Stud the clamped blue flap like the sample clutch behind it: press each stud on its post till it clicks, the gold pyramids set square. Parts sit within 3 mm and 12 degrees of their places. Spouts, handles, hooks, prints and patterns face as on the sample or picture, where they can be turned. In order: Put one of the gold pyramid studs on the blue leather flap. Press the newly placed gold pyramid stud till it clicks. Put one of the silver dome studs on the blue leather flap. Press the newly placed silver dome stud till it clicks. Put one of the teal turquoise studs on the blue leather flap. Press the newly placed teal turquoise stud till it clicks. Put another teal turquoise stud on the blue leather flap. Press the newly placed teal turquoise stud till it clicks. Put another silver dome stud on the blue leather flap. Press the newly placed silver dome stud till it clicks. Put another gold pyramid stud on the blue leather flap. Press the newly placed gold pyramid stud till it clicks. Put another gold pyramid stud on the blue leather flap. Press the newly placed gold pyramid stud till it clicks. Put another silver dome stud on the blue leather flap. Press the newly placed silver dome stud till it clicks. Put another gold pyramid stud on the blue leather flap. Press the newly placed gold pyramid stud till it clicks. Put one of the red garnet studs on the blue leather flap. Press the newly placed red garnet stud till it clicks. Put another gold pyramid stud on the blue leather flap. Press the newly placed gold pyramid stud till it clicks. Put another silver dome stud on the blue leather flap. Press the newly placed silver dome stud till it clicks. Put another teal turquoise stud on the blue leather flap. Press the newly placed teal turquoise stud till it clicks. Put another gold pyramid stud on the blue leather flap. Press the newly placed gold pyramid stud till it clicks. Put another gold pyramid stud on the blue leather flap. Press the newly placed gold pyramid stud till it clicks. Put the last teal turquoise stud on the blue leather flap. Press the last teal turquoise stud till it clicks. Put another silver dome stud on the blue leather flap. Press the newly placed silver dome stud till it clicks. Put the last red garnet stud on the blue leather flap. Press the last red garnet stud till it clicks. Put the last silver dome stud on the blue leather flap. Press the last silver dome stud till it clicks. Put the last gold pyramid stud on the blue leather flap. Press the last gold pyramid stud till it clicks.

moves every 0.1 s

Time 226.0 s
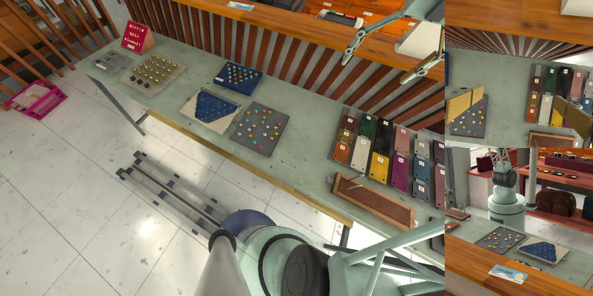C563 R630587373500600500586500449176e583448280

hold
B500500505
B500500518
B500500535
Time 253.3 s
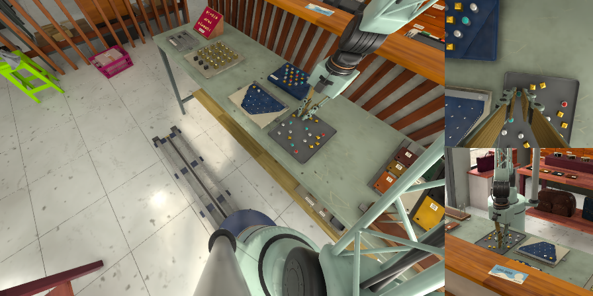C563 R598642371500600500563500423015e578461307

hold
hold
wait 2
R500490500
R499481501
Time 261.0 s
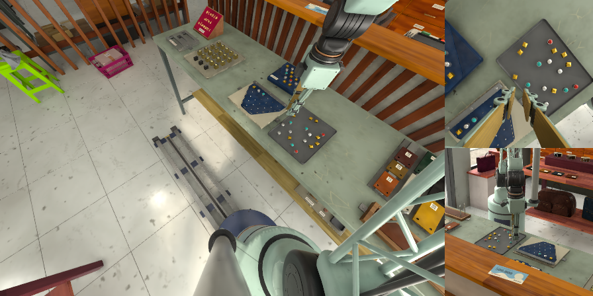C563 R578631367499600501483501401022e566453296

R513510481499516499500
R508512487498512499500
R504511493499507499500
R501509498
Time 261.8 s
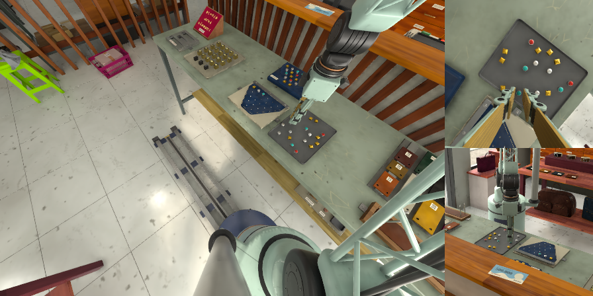C563 R582637361500600500465500406022e569454298

R500506500
R500511499
R500512500
R500508500
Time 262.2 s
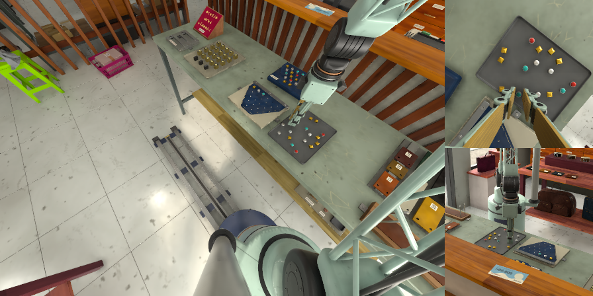C563 R582641361500600500465500406022e570456301

R500505500
R500503500
hold
hold
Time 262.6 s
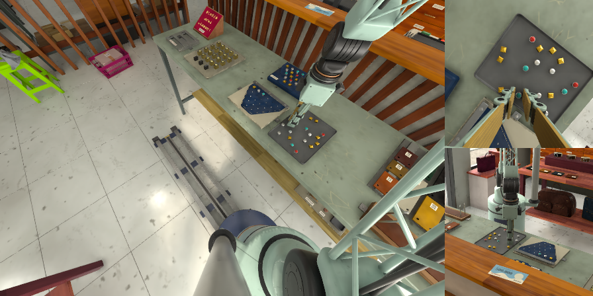C563 R582642361500600500465500406022e570456302

R500500500500500500478
hold
hold
hold
hold
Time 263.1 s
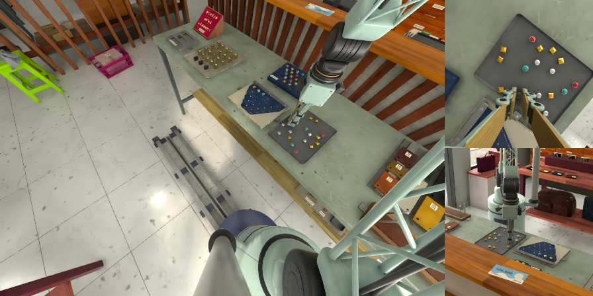C563 R582642361500600500465500406015e570457302

hold
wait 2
R500490500
R499481501500499500500
R497476504500495500500
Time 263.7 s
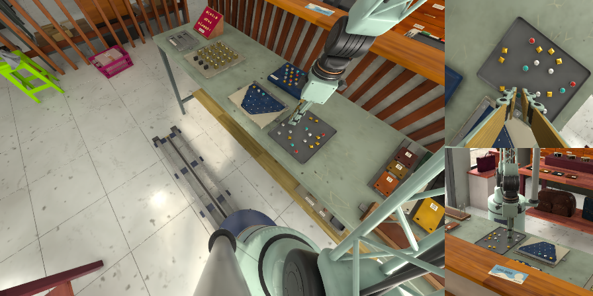C563 R582638362500600500465500406014e569454299

R494479511500489500500
R490483517499485500500
R486488523500483500500
R484494526500482500500
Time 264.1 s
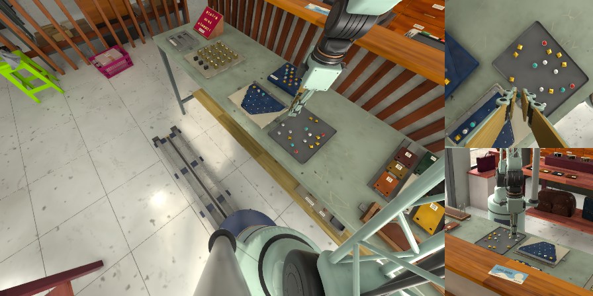C563 R578630368501600500485500401014e565453297

R484497527500481500500
R484500527501481501500
R484501527501482501500
R484501527501482501500
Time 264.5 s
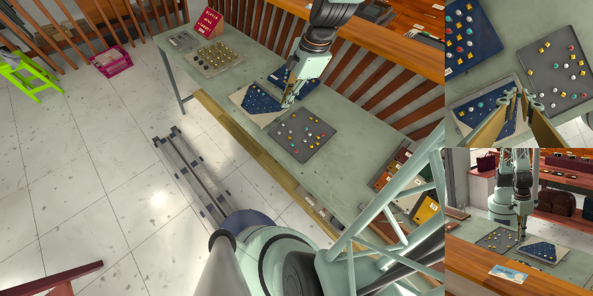C563 R571629380501600499514499401014e561456304

R484501527501482501500
R484501527501482501500
R485502527502482501500
R486504524501482501500
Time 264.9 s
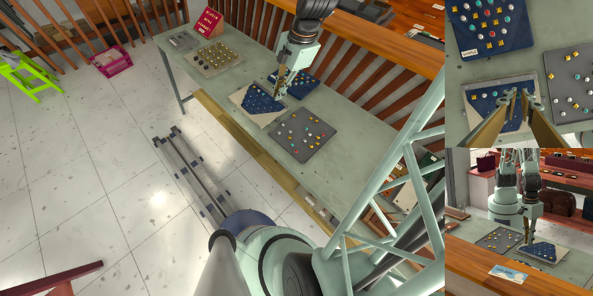C563 R564630392501600499541499409014e558461311

R487507520501482501500
R490509516501484500500
R494510512502487500500
R497511506501493501500
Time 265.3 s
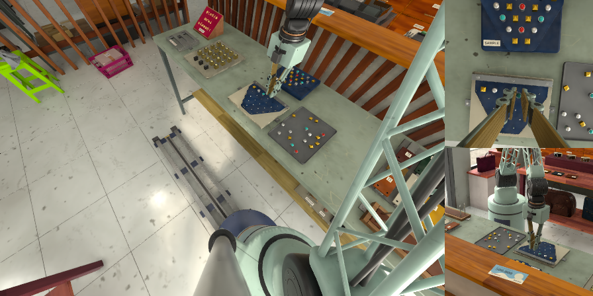C563 R559634399501600499562499421014e556465317

R499509501501498501500
R500506500
hold
R500500500
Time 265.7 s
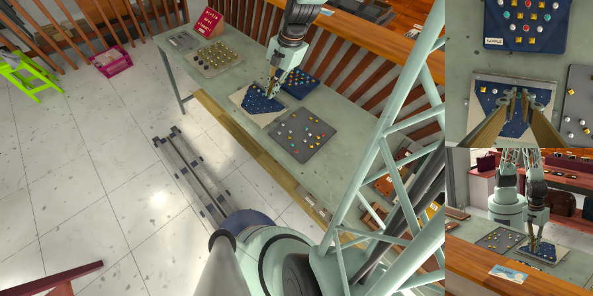C563 R559636400500600500563500422014e556466318

hold
hold
R500502500
R499505500
R499506500
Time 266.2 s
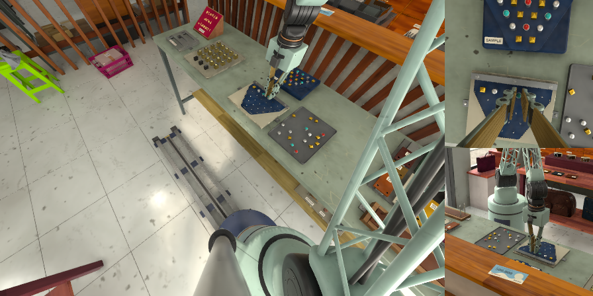C563 R559638400500600500563500422014e556467319

R500505500
R500505499
R500505500
R500503500
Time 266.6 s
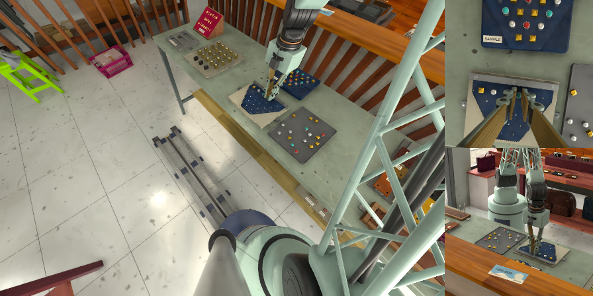C563 R559639400500600500563500422014e556468320

hold
hold
R500502500500500500510
R500502500500500500506
hold
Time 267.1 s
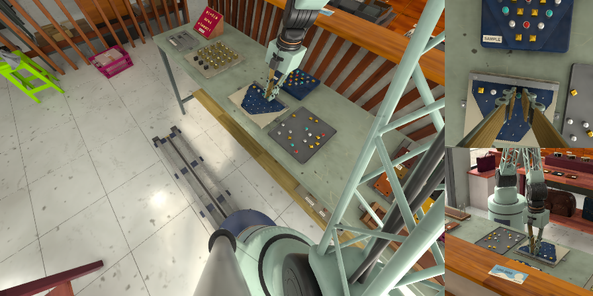C563 R559639399500600500563500422018e556468320

hold
R500496500
R500491500
R499489500
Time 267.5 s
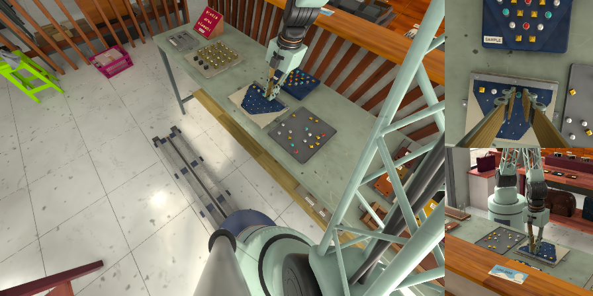C563 R559637399500600500563500422021e556467319

R498494499
R497499498
hold
hold
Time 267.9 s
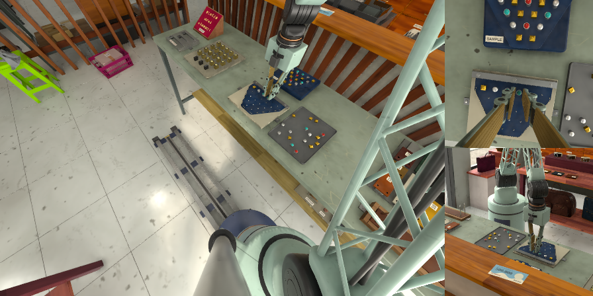C563 R558636399500600500563500422021e555466318

R501500500500500500480
hold
R500500500
hold
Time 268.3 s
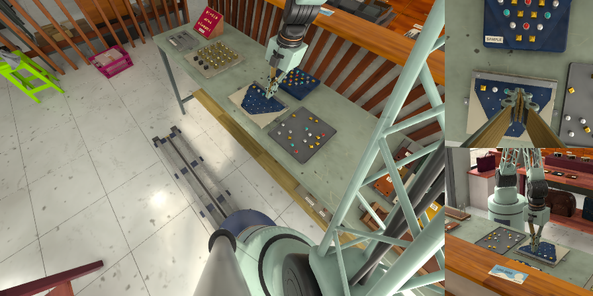C563 R558636399500600500563500422000e556466318

hold
R500504500
R500508500
R500511500
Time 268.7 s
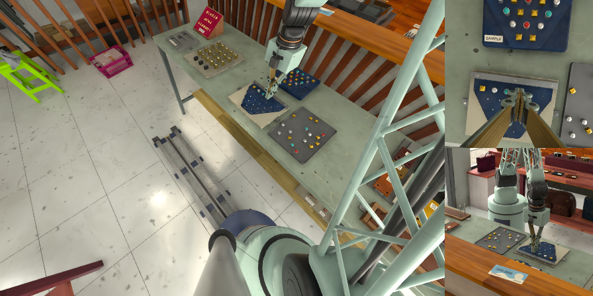C563 R558638399500600500563500422000e556467319

R500513500
R500517500
R500521500
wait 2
R500506500
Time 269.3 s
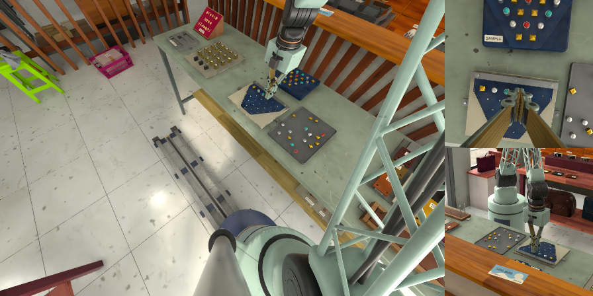C563 R558638399500600501563500422000e556467320

R500492499499499500516
R501484496500494500500
R503481493500489500500
R504486489500486500500
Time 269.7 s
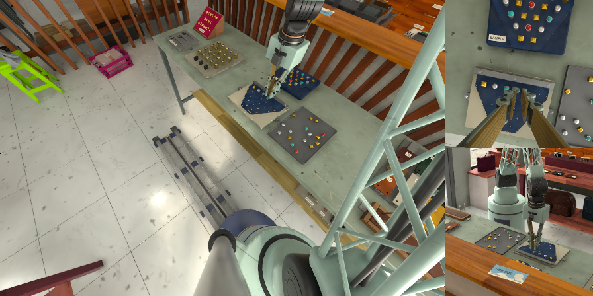C563 R559633397500600500570500428021e556464315

R505491485500483500500
R506495482500482500500
R507498482500482500500
R506499481499482500500
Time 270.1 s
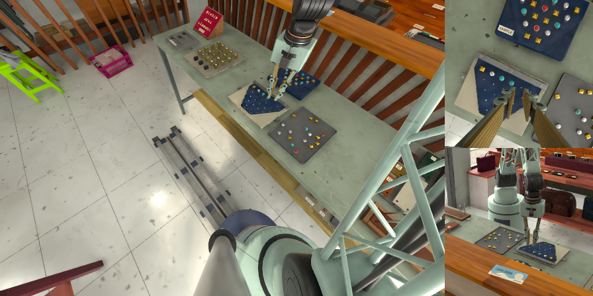C563 R561630391500600501584501446022e557459309

R506500481499483499500
R507500482499483499500
R506500482499482500500
R506500481499482500500
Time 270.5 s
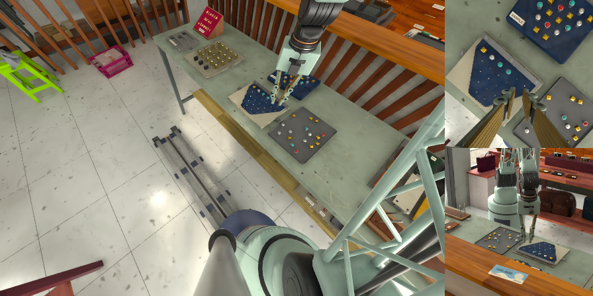C563 R564630382500600501597500475022e558457304

R506500481499482500500
R507500482499482500500
R507500482499483500500
R506500482499483500500
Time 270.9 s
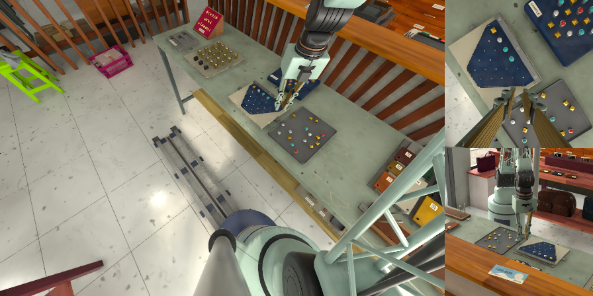C563 R567630374500600501600500502022e560454299

R506500481499482499500
R506500482500482499500
R506500481499483500500
R507501481499483500500
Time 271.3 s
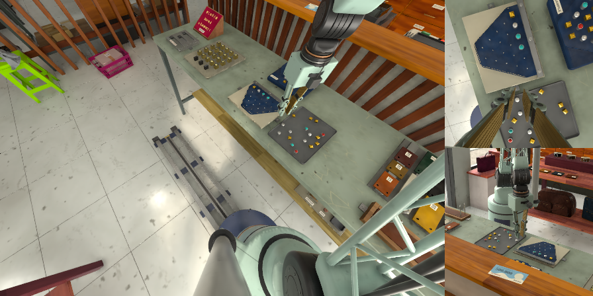C563 R570630366500600501596500529022e561451295

R506503482499482500500
R505504484499482499500
R505507486499483499500
R504510489499485500500
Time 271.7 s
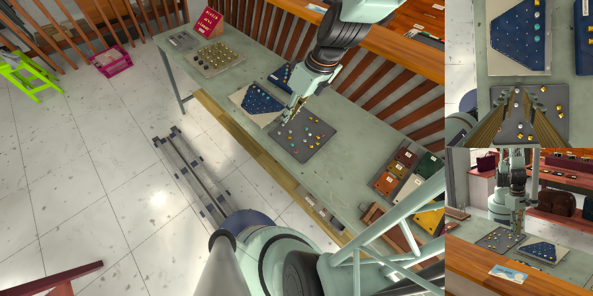C563 R572632359500600500586500551022e563450292

R503512492499488500500
R502511496500493500500
R500508499
R500505499
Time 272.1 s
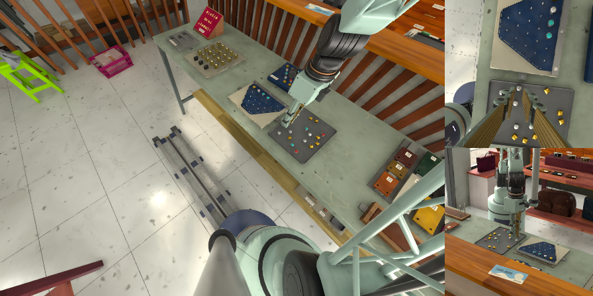C563 R573637356500600500577500564022e564452295

hold
hold
hold
R500506501
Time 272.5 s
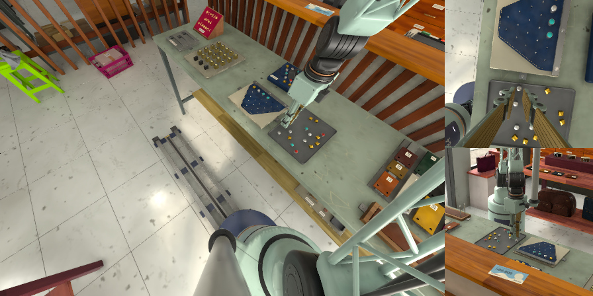C563 R573637356500600500577500563022e564452295

R500511501
R500512500
R500508499
R500504500
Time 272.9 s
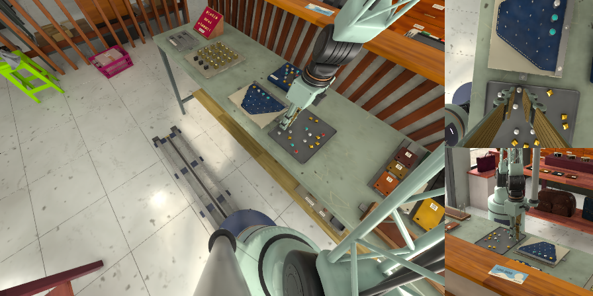C563 R573641356500600500577500563022e565454299

R500503501
hold
R500501500500500500478
hold
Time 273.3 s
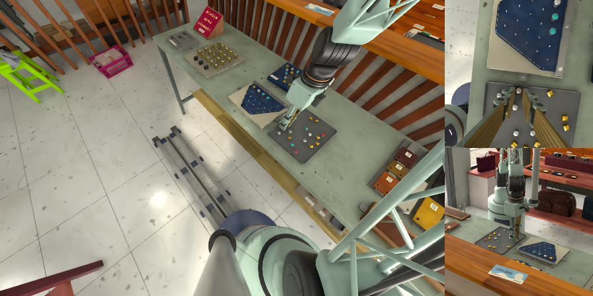C563 R573642356500600500577500563022e565455300

hold
hold
hold
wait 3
R500490500
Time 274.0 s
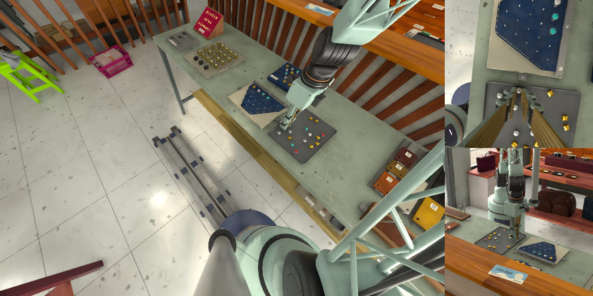C563 R573642356500600500577500563014e565454300

R500480501
R498476504500505500500
R497479509499511500500
R495483515499515500500
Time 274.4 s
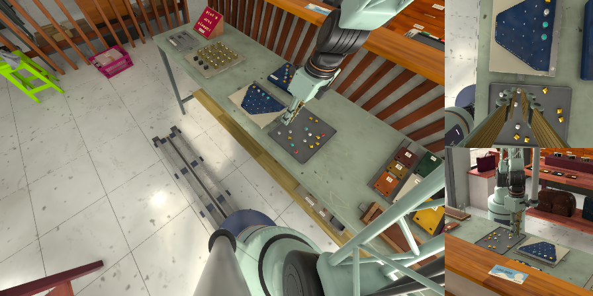C563 R573634358500600501581500559014e563451293

R494488520500518500500
R494495523500518500500
R493498524500518500500
R493499524501518500500
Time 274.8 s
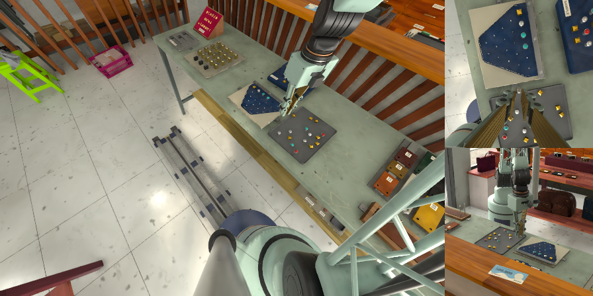C563 R570630368501600499595500532014e561452296

R493500524501518500500
R493501523501518501500
R493501524501519501500
R493501524502518500500
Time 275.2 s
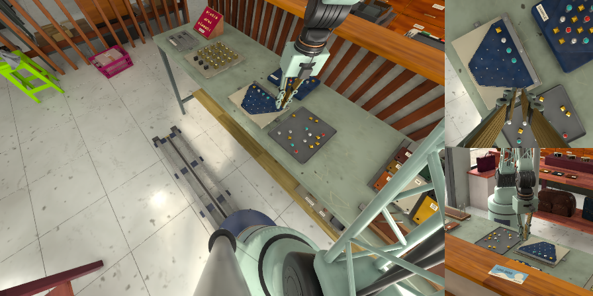C563 R567630378500600499600500504014e560456303

R493502523501518500500
R494504520501518500500
R495506519501518500500
R495508514501516500500
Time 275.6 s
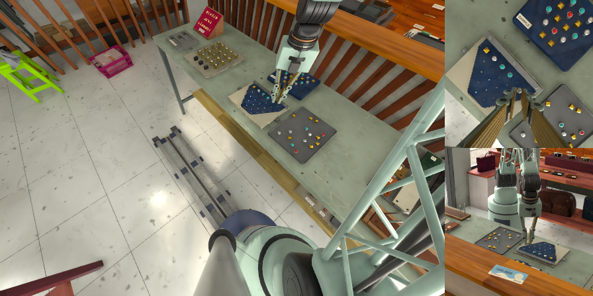C563 R564631387500600499597499476014e558460309

R497510510501513500500
R499511505502507500500
R500509501
R500505500
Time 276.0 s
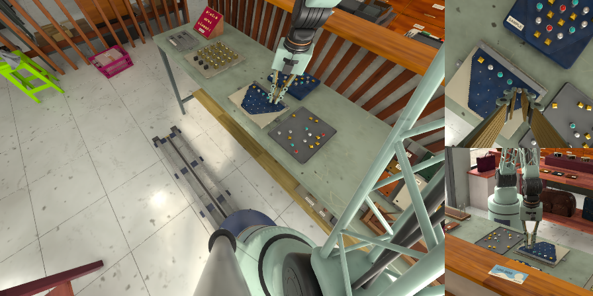C563 R563636390500600500594500465014e558462313

R500502500500500500500
hold
hold
R500503500
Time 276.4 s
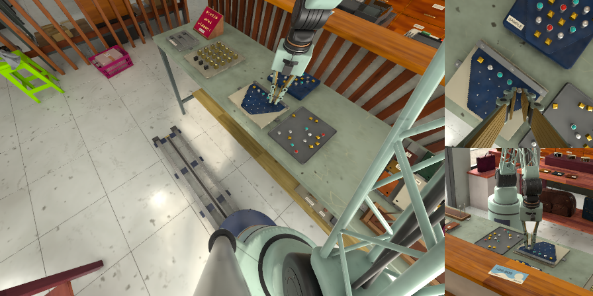C563 R563636390500600500594500465014e558462313

R499506499
R499506500
R500505500
R500505500
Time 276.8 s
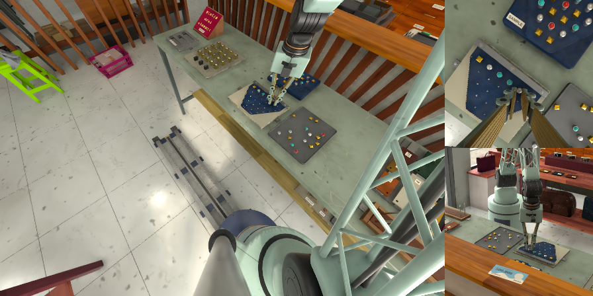C563 R563638390500600500594500465014e558463314

R500505500
R500503500
hold
hold
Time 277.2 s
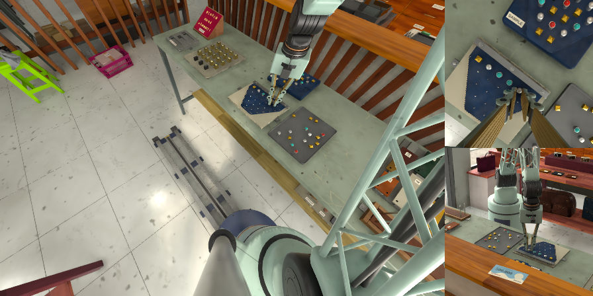C563 R563639390500600500594500465014e558464315

R500502500500500500510
R500502500500500500507
hold
hold
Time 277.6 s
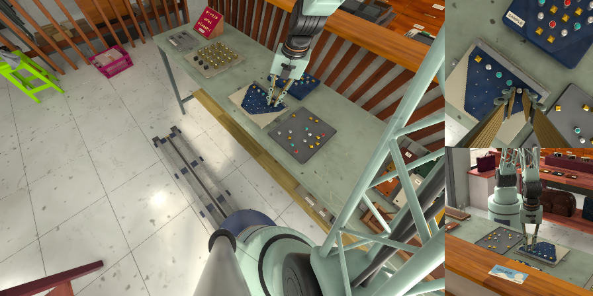C563 R563640390500600500594500465021e558464315

hold
hold
R500497500
R500491500
R501489502
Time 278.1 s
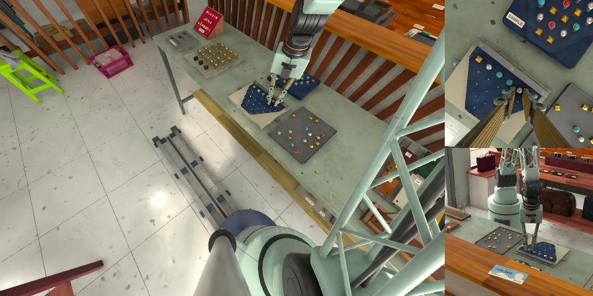C563 R563638390500600500594500465021e558463314

R503494507
R503499508
hold
hold
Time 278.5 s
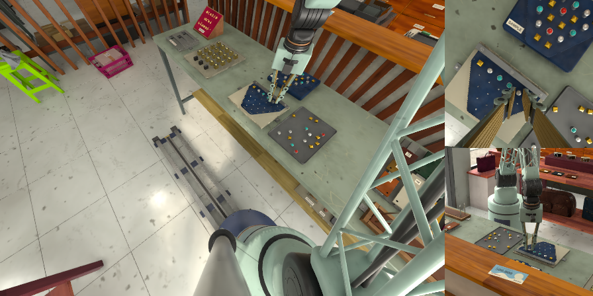C563 R563636392500600500594500465021e558463314

R500500500500500500500
R500500500500500500479
hold
hold
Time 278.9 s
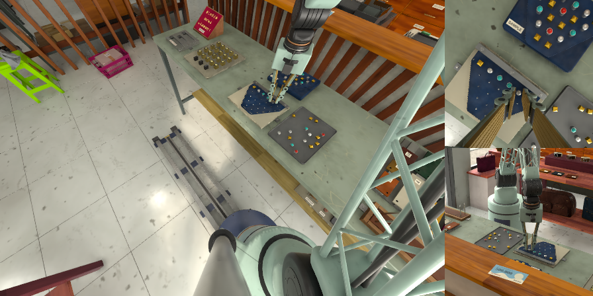C563 R563636392500600500594500465014e558463314

hold
hold
hold
R500502500
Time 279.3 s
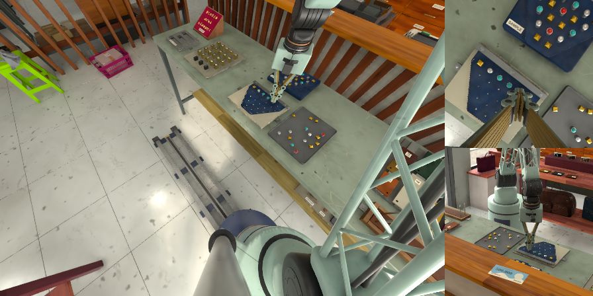C563 R563636392500600500594500465000e558463314

R500506500
R500509500
R500511500
R500515500
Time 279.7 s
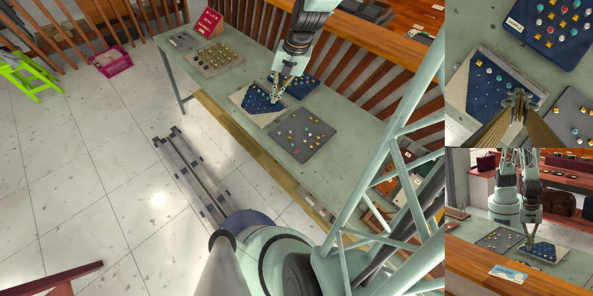C563 R564638393500600500594500465000e558464316

R500519500
R500521500
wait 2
R500506500
R501492500499499500521
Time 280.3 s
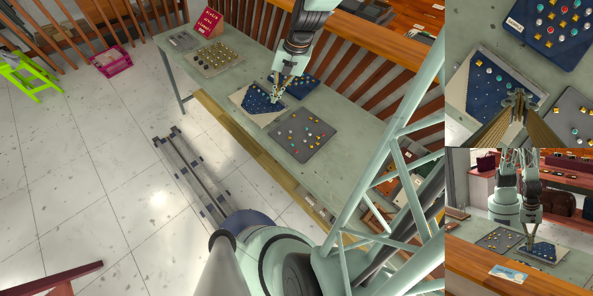C563 R563637392500600500594500465000e558464315

R503484497500495500500
R507481494500490500500
R511486490500486500500
R515491488500483500500
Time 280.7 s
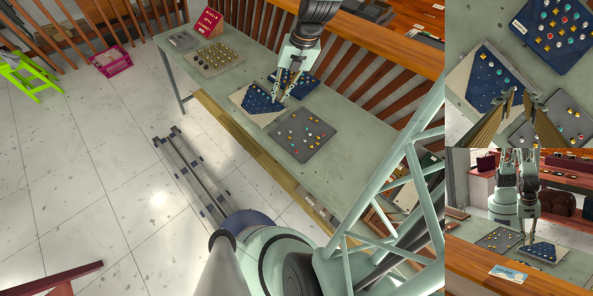C563 R567631389500600500598500481027e560460310

R517495485500482500500
R518498485499483500500
R518499485499483500500
R518500485499483500500
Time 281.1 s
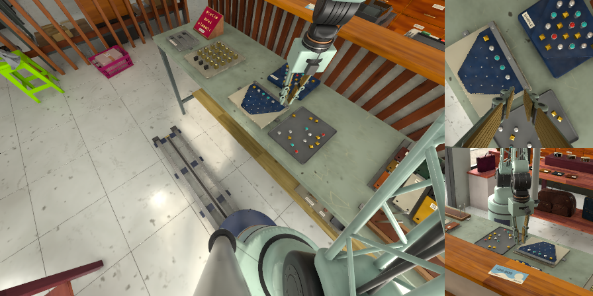C563 R575630383500600500600500508027e564458305

R518501484500482499500
R518500484500482499500
R518501484499483499500
R518502485499483499500
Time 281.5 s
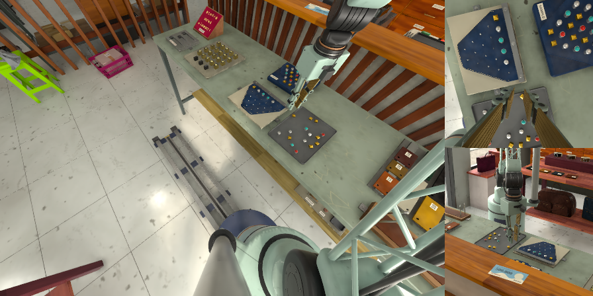C563 R583630376500600501594500535027e568456301

R516505486499483500500
R513507487499483500500
R511510491499485499500
R507511494500488499500
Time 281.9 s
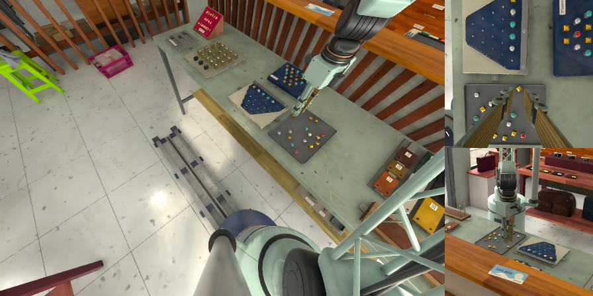C563 R589634371500600500583500556027e572456301

R504511497500493499500
R501509499
R500505500
hold
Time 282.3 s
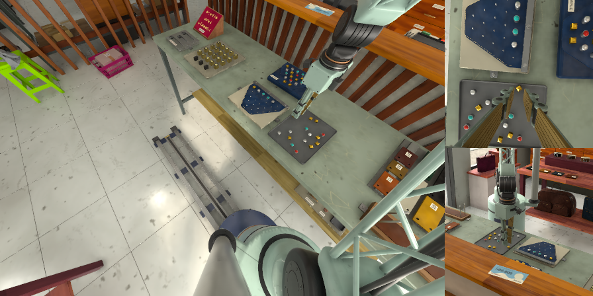C563 R589637370500600500580500560027e573457303

R500500500
hold
R500501500
R500506500
R499511500
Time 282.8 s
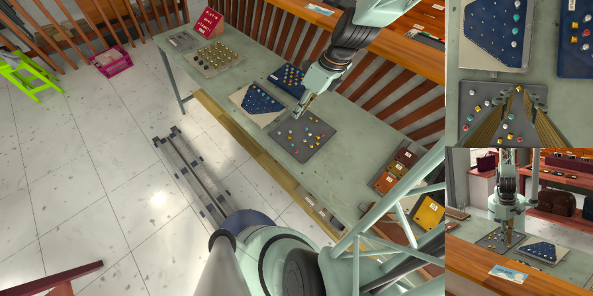C563 R589639370500600500580500560027e573458304

R499511500
R500507500
R501505500
R500504500
